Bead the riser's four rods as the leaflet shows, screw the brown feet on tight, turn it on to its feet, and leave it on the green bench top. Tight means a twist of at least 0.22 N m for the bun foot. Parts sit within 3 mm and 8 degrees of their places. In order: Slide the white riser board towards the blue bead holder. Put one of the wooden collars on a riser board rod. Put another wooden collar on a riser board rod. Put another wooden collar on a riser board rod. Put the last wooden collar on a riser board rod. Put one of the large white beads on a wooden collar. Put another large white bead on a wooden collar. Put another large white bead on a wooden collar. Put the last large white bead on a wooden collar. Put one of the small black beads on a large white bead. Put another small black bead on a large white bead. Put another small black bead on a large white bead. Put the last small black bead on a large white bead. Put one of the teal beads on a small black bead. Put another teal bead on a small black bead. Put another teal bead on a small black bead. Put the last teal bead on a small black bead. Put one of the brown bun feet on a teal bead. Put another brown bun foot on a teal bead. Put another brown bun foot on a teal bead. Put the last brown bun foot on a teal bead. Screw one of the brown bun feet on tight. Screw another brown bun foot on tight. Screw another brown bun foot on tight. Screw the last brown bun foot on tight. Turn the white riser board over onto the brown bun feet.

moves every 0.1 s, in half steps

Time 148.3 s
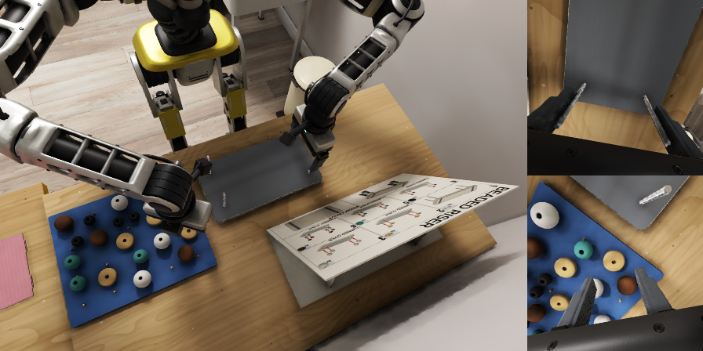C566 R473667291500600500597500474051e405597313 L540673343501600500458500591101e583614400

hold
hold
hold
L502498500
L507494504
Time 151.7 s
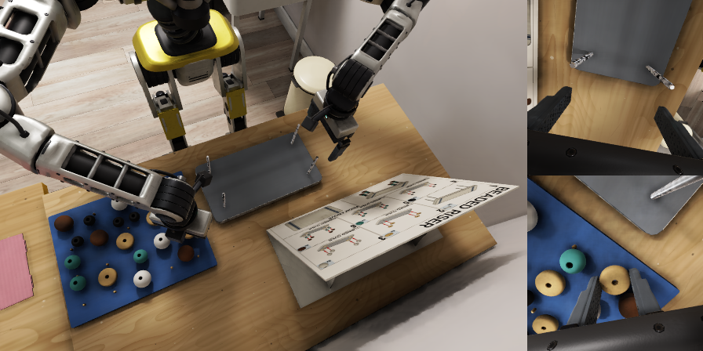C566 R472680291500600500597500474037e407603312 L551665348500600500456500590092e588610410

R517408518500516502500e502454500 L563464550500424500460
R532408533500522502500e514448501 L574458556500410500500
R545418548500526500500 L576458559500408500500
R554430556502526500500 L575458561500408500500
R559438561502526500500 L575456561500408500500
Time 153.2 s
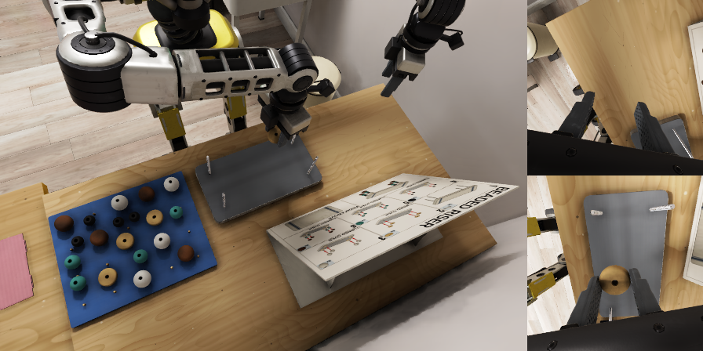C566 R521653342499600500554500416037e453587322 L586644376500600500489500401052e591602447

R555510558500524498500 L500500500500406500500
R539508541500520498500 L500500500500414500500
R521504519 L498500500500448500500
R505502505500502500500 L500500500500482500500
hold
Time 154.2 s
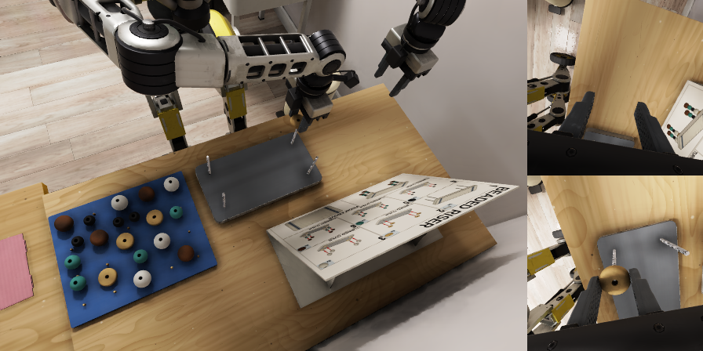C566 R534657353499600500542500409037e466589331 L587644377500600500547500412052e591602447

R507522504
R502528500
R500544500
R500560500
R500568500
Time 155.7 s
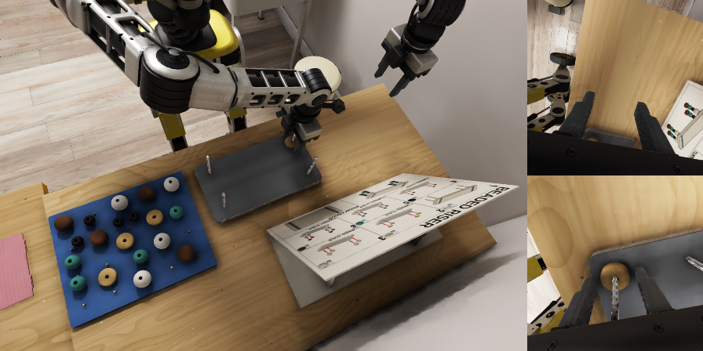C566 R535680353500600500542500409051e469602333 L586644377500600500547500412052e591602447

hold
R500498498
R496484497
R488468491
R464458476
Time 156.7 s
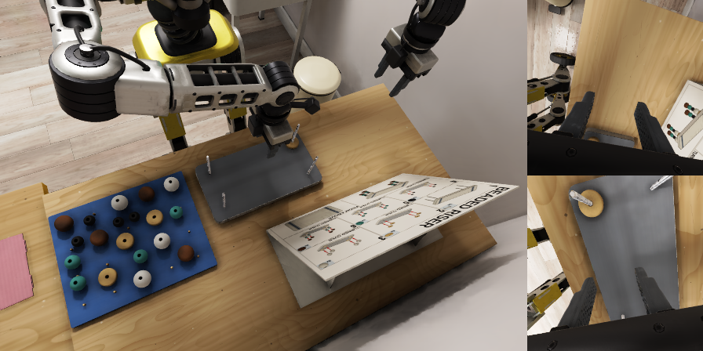C566 R512662338500600500542500409051e448590319 L587644377500600500547500412052e591602447

R421452449e411464475
R421454449e411464484
R419462446e409476487
R416474444
R414494443
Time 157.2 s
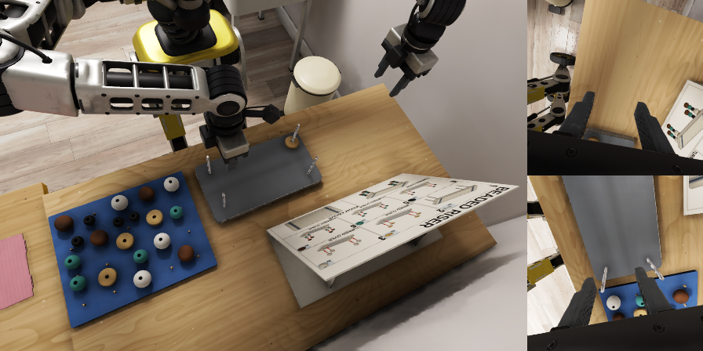C566 R489652324500600500542500409051e422583314 L586644376500600500547500412052e591602447

R414514443
R418532444
R423544447
R425552450
R425554450e438522512
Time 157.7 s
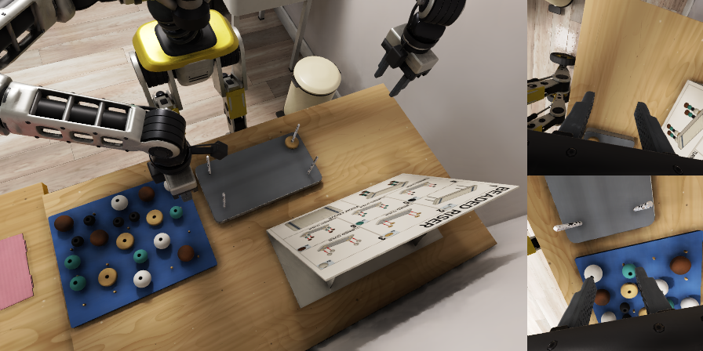C566 R467663309500600500543500409051e399589315 L587644377500600500547500412052e591602447

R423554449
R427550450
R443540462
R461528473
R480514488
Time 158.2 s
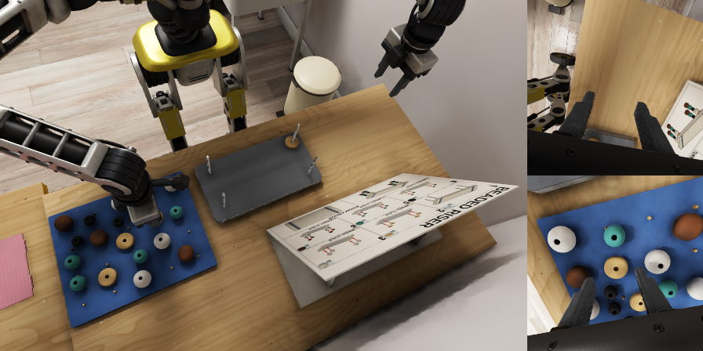C566 R452673299500600500542500409051e387595318 L586644377500600500547500412052e591602447

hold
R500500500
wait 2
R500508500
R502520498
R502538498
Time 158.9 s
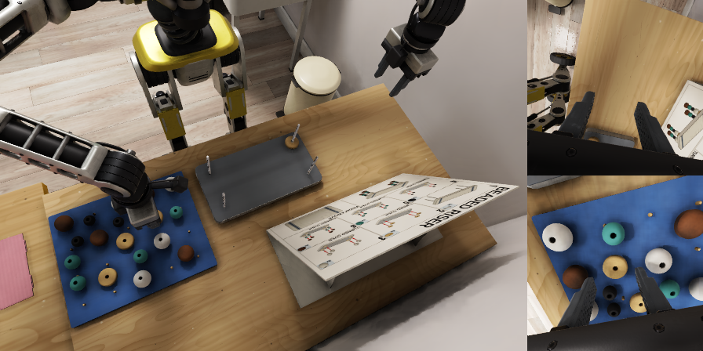C566 R452676298500600500542500409051e387596318 L586644377500600500547500412052e591602447

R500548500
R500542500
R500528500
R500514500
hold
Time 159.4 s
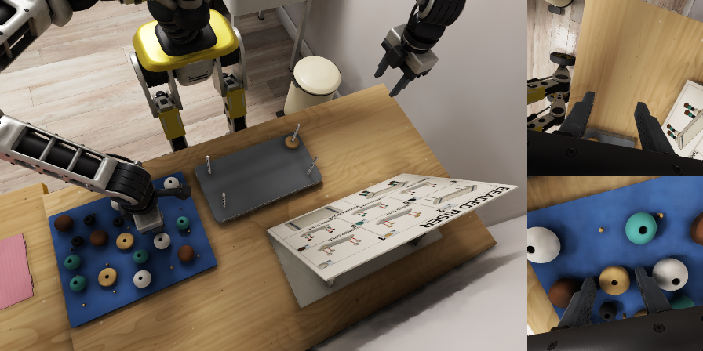C566 R452685298500600500542500409051e389600317 L586644376500600500547500412052e591602447

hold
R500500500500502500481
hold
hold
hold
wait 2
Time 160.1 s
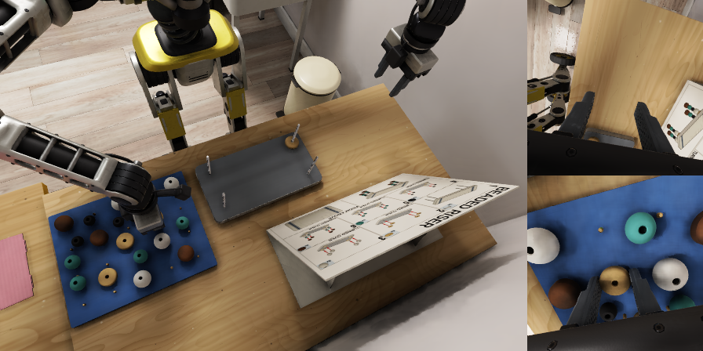C566 R452685298500600500542500409037e389600317 L586644377500600500547500412052e591602447

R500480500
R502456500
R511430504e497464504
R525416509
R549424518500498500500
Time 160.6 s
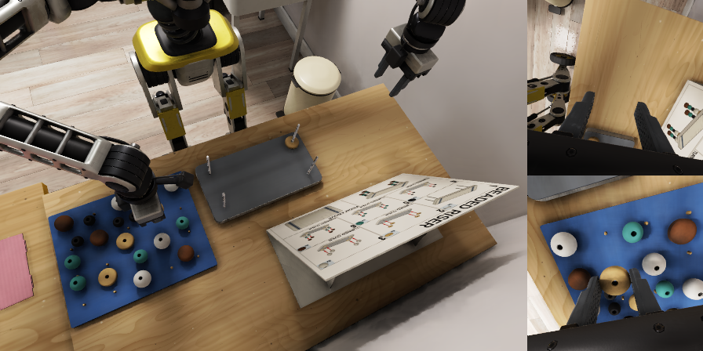C566 R456669300500600500542500409037e388594318 L586644377500600500547500412052e591602447

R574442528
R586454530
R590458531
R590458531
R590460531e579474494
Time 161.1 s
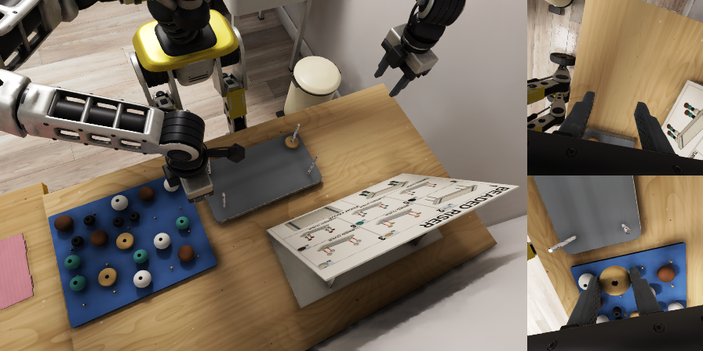C566 R479656308500600500542500409037e407588314 L586644377500600500547500412052e591602447

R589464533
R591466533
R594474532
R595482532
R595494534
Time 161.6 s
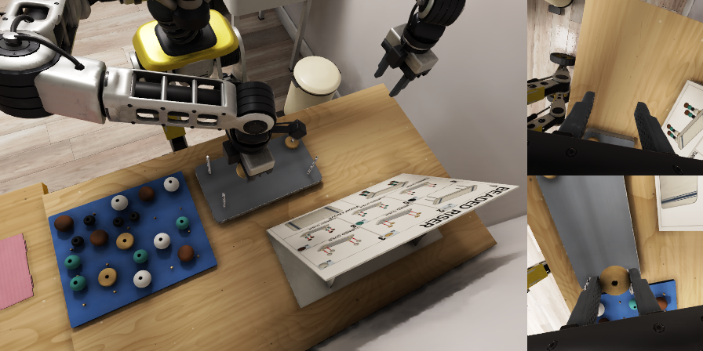C566 R505649317500600500542500409037e431584315 L586644376500600500547500412052e591602447

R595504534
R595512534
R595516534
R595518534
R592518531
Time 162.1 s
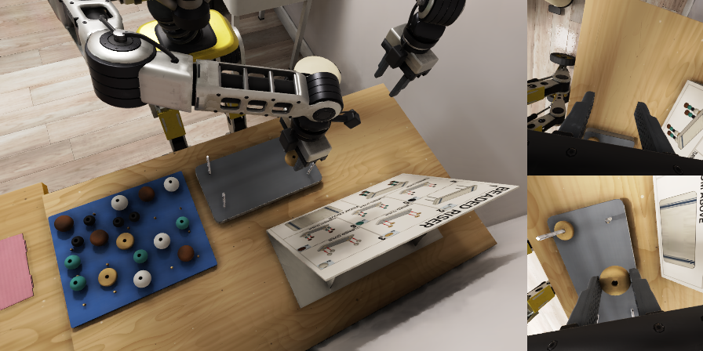C566 R531652327499600500542501409037e458588325 L586644377500600500547500412052e591602447

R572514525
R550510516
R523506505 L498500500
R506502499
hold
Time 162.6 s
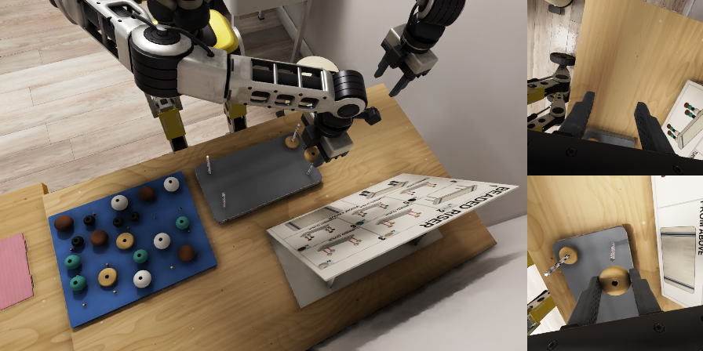C566 R541654330500600500542500409037e469592333 L586644376500600500547500412052e591602447

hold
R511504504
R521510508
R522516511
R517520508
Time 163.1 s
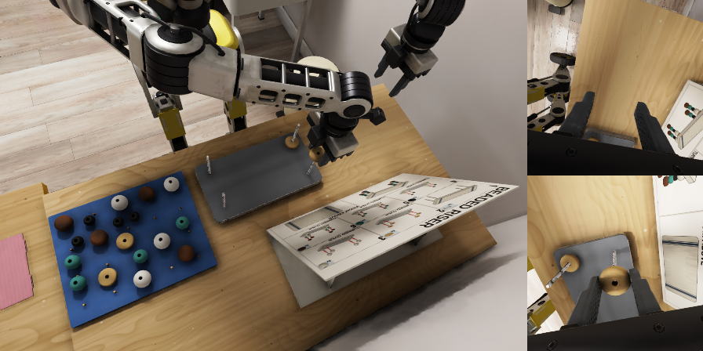C566 R544657332500600500542500409037e472594336 L586645377500600500547500412052e591602447

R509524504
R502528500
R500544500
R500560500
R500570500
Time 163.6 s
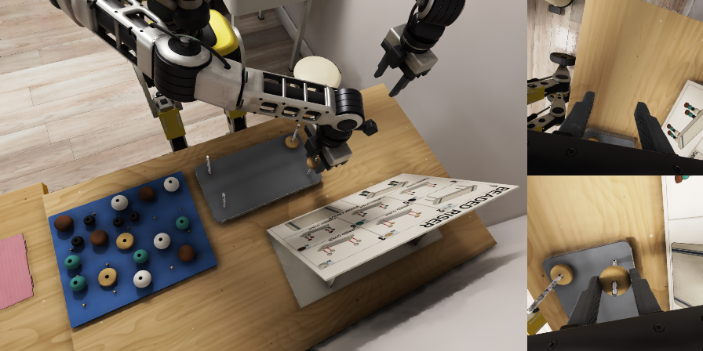C566 R545669332500600500542500409037e474601338 L586645376500600500547500412052e591602447

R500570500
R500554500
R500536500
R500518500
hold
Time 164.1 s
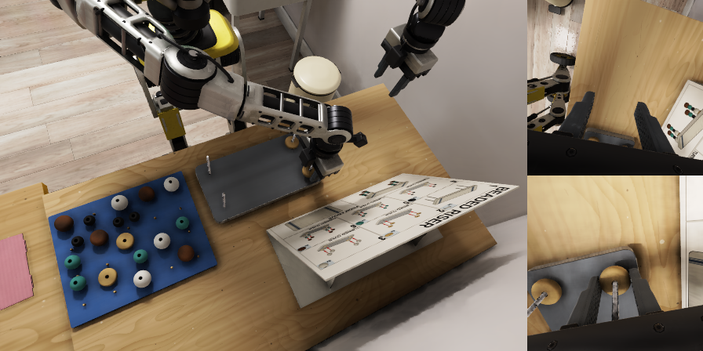C566 R545680332500600500542500409037e475608339 L586644376500600500547500412052e591602447

hold
R500498500500500500514
hold
hold
hold
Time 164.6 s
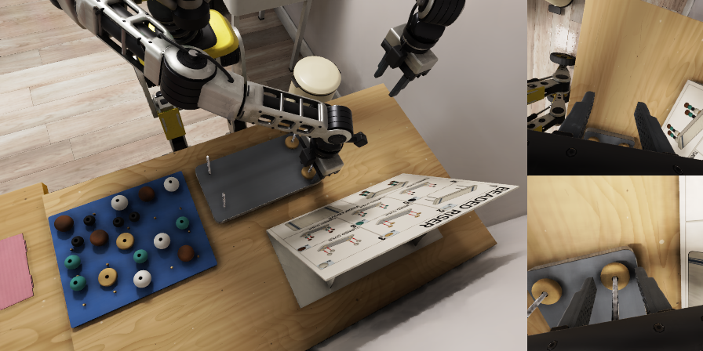C566 R545680332500600500543500409051e475608339 L586645376500600500547500412052e591602447

R500496498
R495484497500508500500
R485470493500516500500
R457462481500522500500e455454450
R429458469500526500500
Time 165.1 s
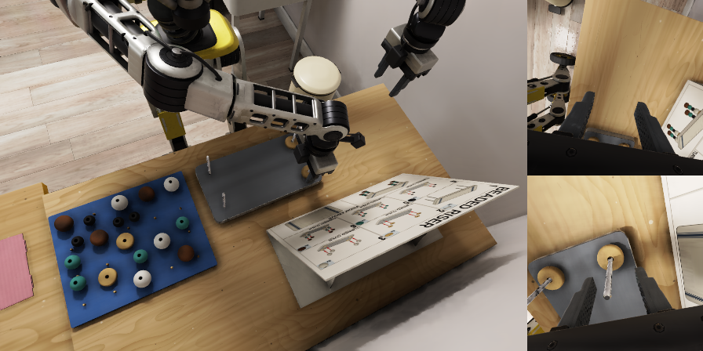C566 R539673329500600499530499405051e470602334 L586644377500600500547500412052e591602447

R412456459502528500500
R408456460502528500500
R406456460502530500500
R407456458502530500500
R407456458500528502500
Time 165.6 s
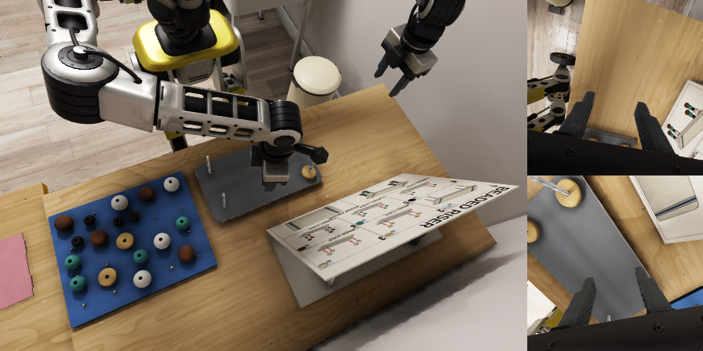C566 R513661318501600500503500400051e445590318 L586645376500600500547500412052e591602447

R407456458500528502500
R407458458502528502500
R405464458502528500500
R403476457500528500500e407480497
R401490455500528502500e410488502
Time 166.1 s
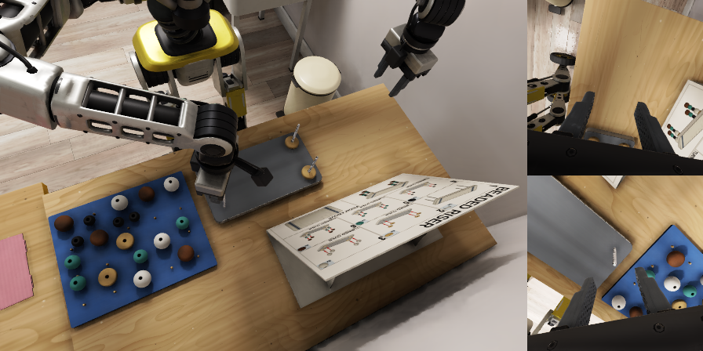C566 R487652306501600500477500403051e419582314 L586645377500600500547500412052e591602447

R403510455502528502500e413502504
R403528457502528500500
R407540458500528500500
R409546459500526502500
R410548461500526502500
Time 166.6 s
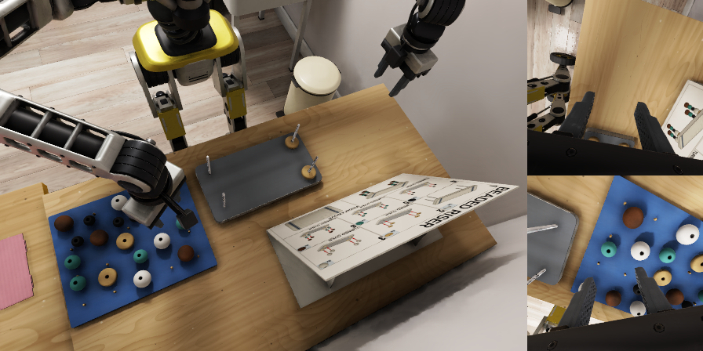C566 R461661294500600500452500412051e397586316 L586644376500600500547500412052e591602447

R410550461500528500500
R410550459500528500500e447520518
R414548460500528502500
R431536469500524502500
R451526480500520500500
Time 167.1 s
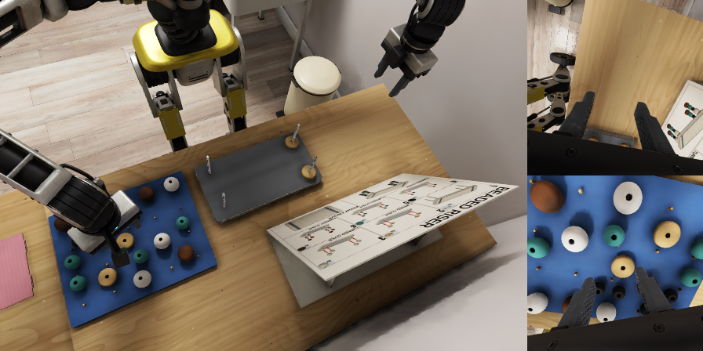C566 R439673285500600500432500427051e383592321 L586644376500600500547500412052e591602447

R476512489
R493504496
hold
hold
R502510500
R502522500
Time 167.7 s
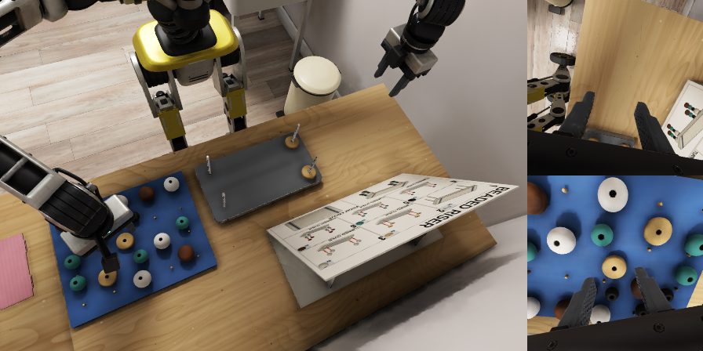C566 R437675284500600500430500429051e381594321 L586644377500600500547500412052e591602447

R502536502
R500546502500502500500
R500540502
R500528500
R500514500
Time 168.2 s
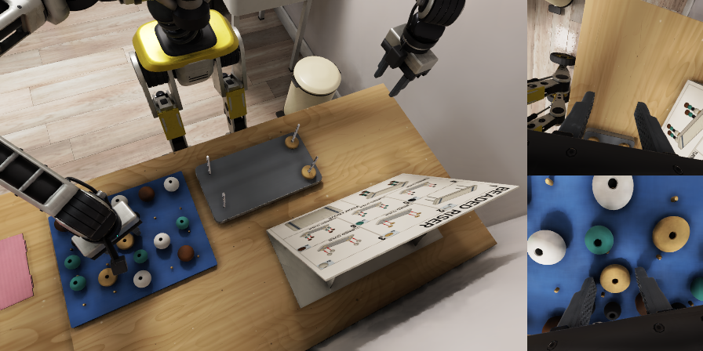C566 R437684284500600500429500429051e383598320 L586644376500600500547500412052e591602447

hold
hold
R502498500500500500481
hold
R500500500
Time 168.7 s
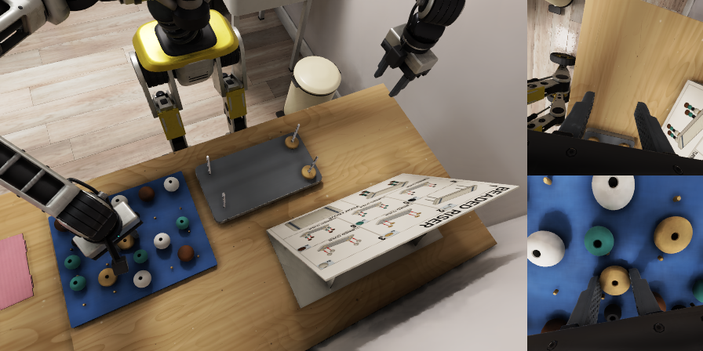C566 R438685284500600500429500429036e384598320 L586645376500600500547500412052e591602447

hold
R500500500500500500495
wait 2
R500478500
R502452502500496500500
R513428515500482500500
R526418530500466500500e494464507
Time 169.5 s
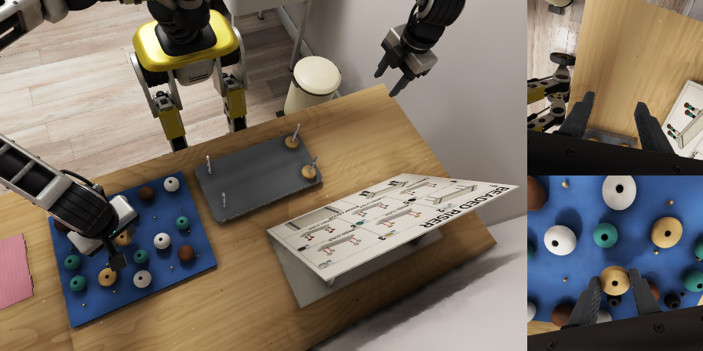C566 R439675286500600500434500425036e381595321 L586644376500600500547500412052e591602447

R547432551500452502500
R565456569500444502500
R572470576502442500500
R574472577502442500500
R574474579502440500500e553478482
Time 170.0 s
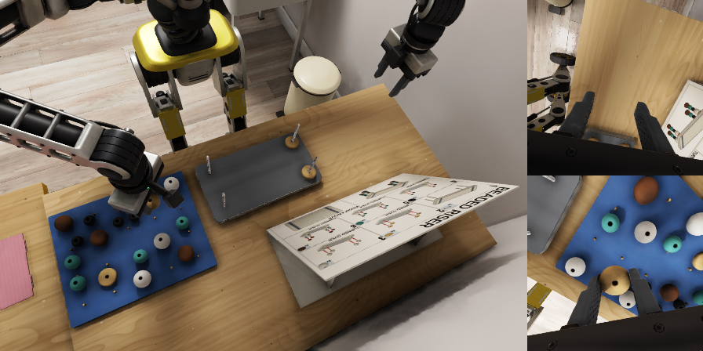C566 R456662303499600500479499402036e388588319 L586645376500600500547500412052e591602447

R574474579500440498500e556474485
R574474579500442498500
R570474576502444500500
R557480561502448500500
R540488541500458500500
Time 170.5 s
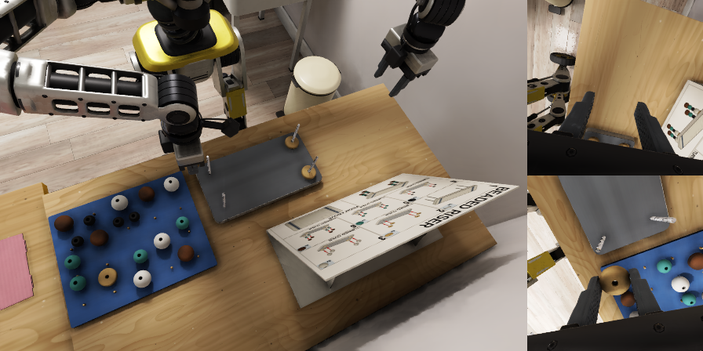C566 R475655324499600500533500406036e406582315 L586645377500600500547500412052e591602447

R520494521500476498500
hold
hold
hold
R511504504
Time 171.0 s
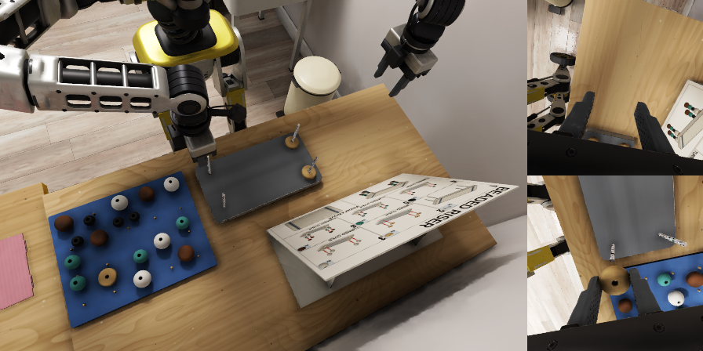C566 R477655326500600500543500410036e408582315 L586644376500600500547500412052e591602447

R521510508
R521516508
R515518507
R507522504
R502528500e511506498
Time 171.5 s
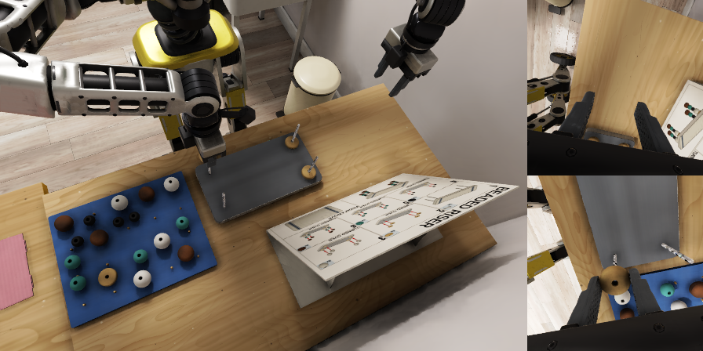C566 R481659328500600500543500410036e414584314 L586644377500600500547500412052e591602447

R500544500
R500560500
R500570500
R500570500
R498554500
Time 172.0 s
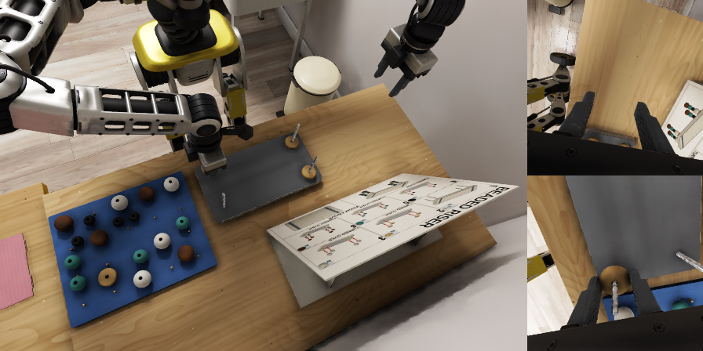C566 R481675328500600500543500410036e417592312 L586645376500600500547500412052e591602447

R500534500
R500516500
R500504500
R500500500
hold
R500500500500500502514
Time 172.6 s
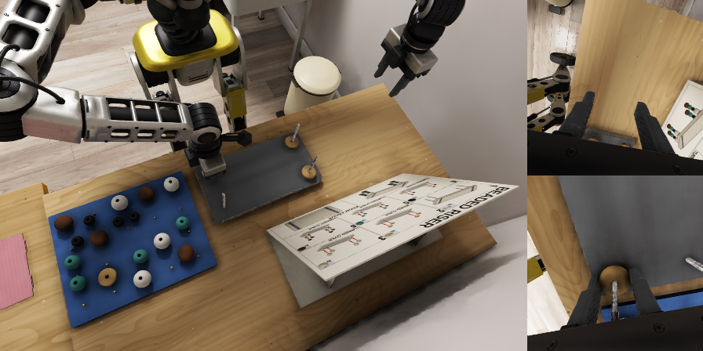C566 R481680328500600500543500410036e418594312 L586645377500600500547500412052e591602447

hold
hold
hold
R500496500500502500500
R500478500500508500500
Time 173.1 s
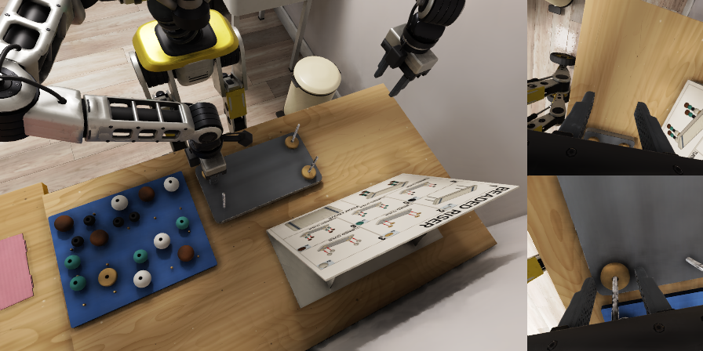C566 R481680328499600500543500410050e418594312 L586645376500600500547500412052e591602447

R500456500500516500500
R495428495500524500500e478458506
R489408485500528500500e467448510
R476406468500530500500e452450515
R463418453500530500500 Le502498500
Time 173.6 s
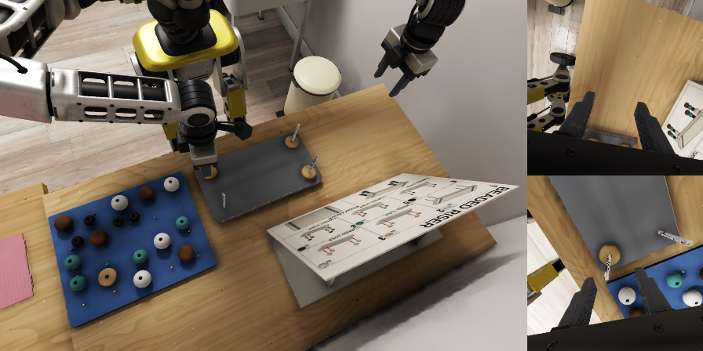C566 R479660324500600500521500402050e411583314 L586645377500600500547500412052e591602447

R450440436500530500500
R442464425500528500500
R437490418502528502500
R436508417500530502500
R435524419500530500500
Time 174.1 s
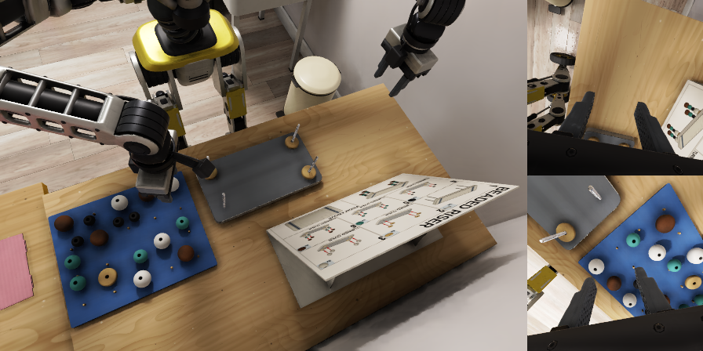C566 R463652304500600500493500400050e393583318 L586645376500600500547500412052e591601448

R437536420500528500500
R441542422500528502500
R440546424498528502500
R440546424498530500500
R440544424498530500500e494516501
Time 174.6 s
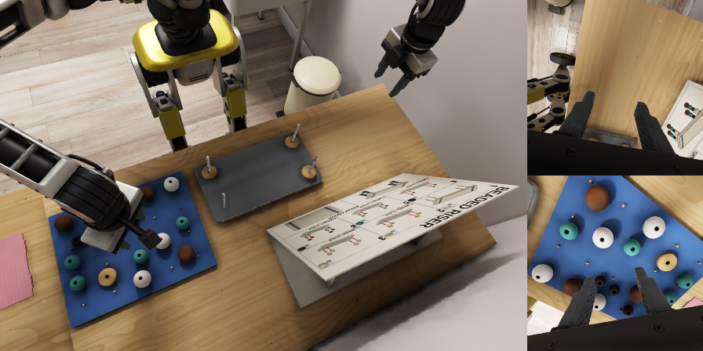C566 R446663283500600500466500406050e386590319 L586644377500600500547500412052e591601448

R441544422500528500500
R444542425500528500500
R455534442498526500500
R469524461498520502500
R486512481498512502500
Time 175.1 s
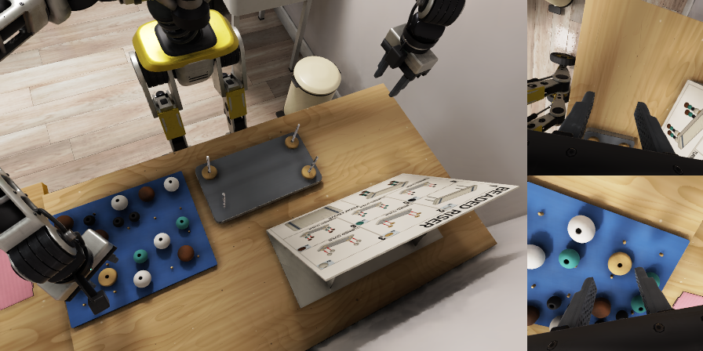C566 R432673266500600500444500417050e388596318 L586644376500600500547500412052e591602447

R497502493
hold
hold
R500510500
R500524500
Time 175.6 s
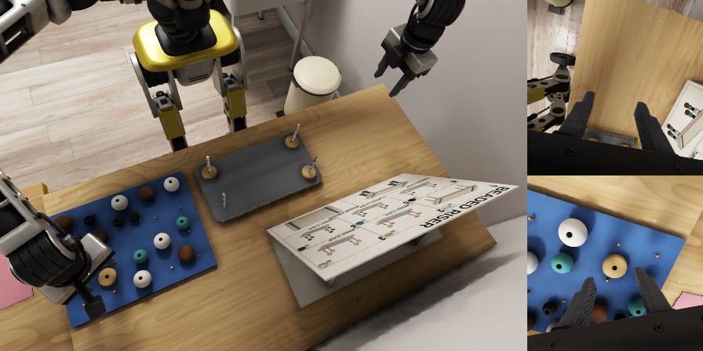C566 R432675265500600500442499418050e388596318 L586644377500600500547500412052e591602447

R500540500
R500546500
R500540500
R500528500500500498500
R500514500
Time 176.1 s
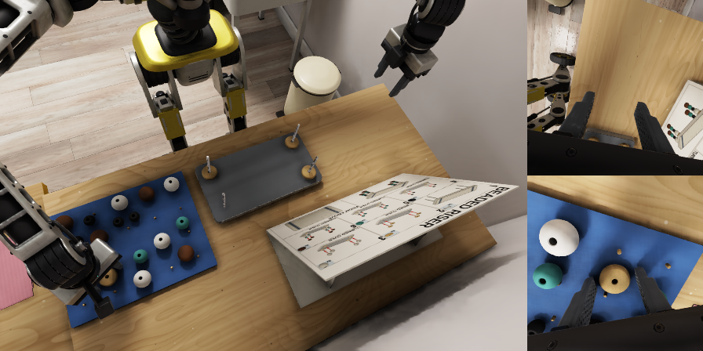C566 R432685265500600500442500418050e390601317 L586645376500600500547500412052e591602447

R502504500
hold
R500500500500500500481
hold
hold
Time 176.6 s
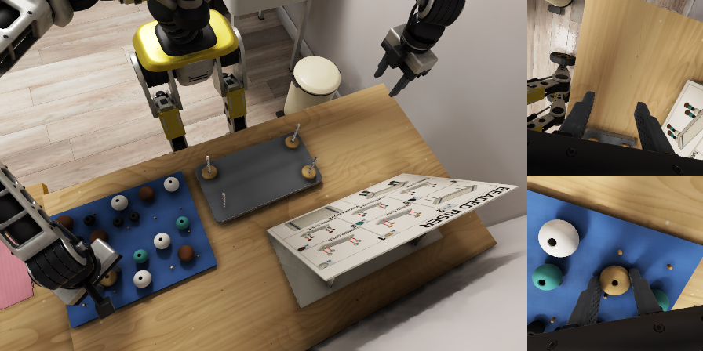C566 R432685265500600500442500418037e390601317 L586645376500600500547500412052e591602447

hold
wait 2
R500478500
R504452501500498500500
R516428510500486500500
R530418523500474500500
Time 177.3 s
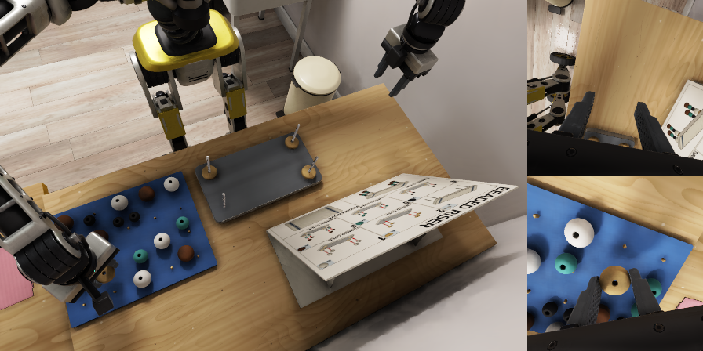C566 R434673266500600500448500414037e389597317 L586644376500600500547500412052e591602447

R555434540500466502500e506462501
R575460554502460502500
R585474561502456500500
R585476561502458498500
R585478561500458500500
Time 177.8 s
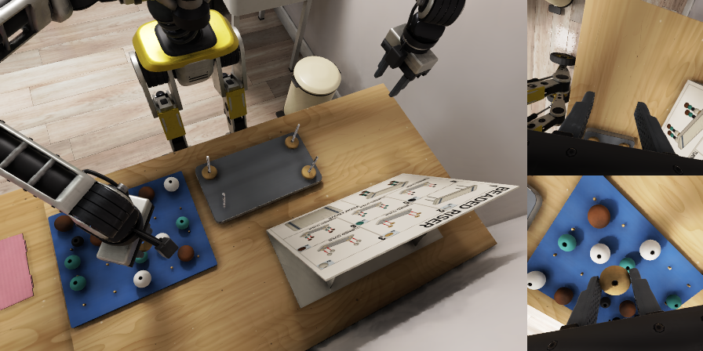C566 R455663281500600500485500401037e393590316 L586644376500600500547500412052e591602447

R587478563500458500500
R587478563502458500500e553480491
R585478561502456500500e559480492
R585478561500456498500e563484493
R582480560500458498500
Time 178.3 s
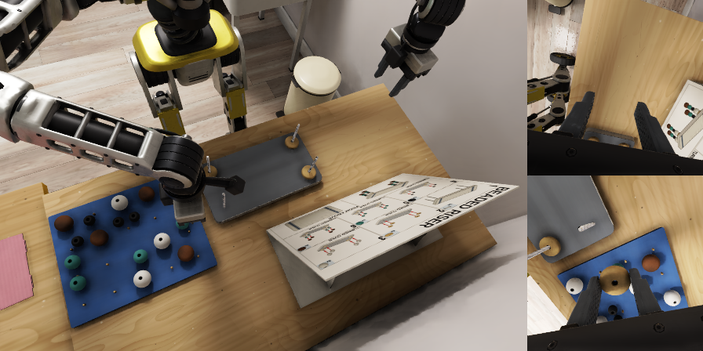C566 R479657298500600500526500403037e409586314 L586644376500600500547500412052e591602447

R566484548500464500500
R546488534500470500500
R523494517
R507498504500496500500
hold
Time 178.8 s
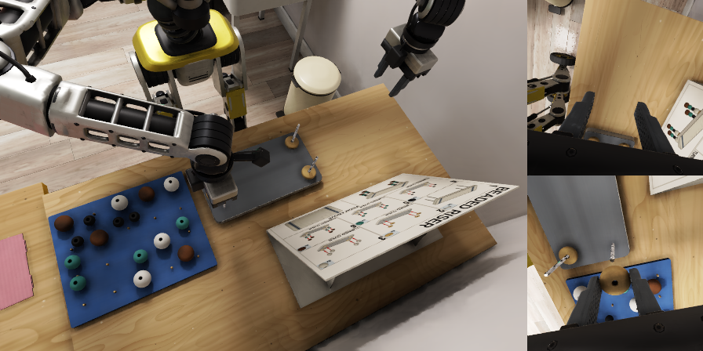C566 R488655305500600500543500410037e418584313 L586644376500600500547500412052e591602447

hold
R509506504500500498500
R519510508
R521516508
R515520507
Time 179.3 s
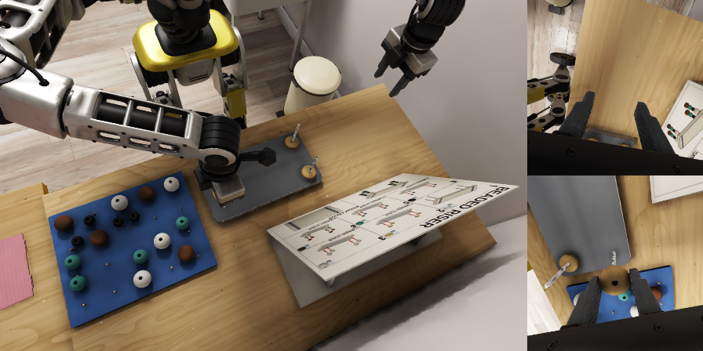C566 R491657306500600500543500410037e421586313 L586645377500600500547500412052e591602447

R507524504
R502528500
R500544500
R500560502
R500568500
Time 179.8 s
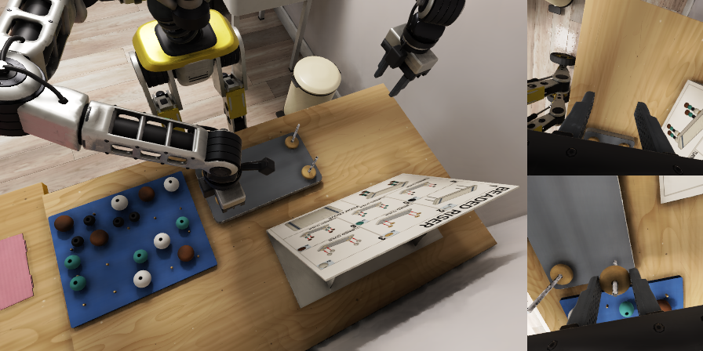C566 R492669307500600500543500410037e423591312 L586645376500600500547500412052e591602447

R500570500
R500554500500500500500
R500534500
R500516500
hold
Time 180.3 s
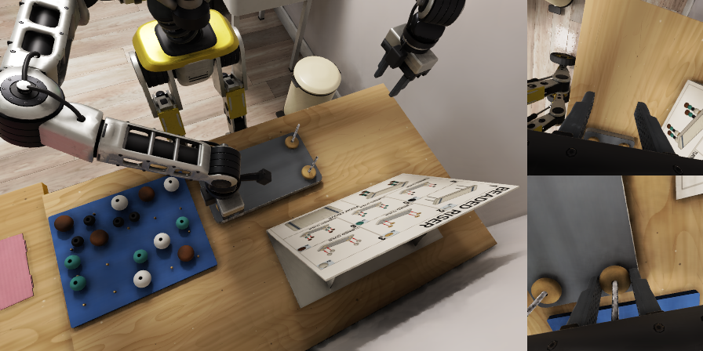C566 R492680306500600500543500410037e425598312 L586644376500600500547500412052e591602447

R500500500
hold
R500500500500500500514
hold
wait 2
R500496500
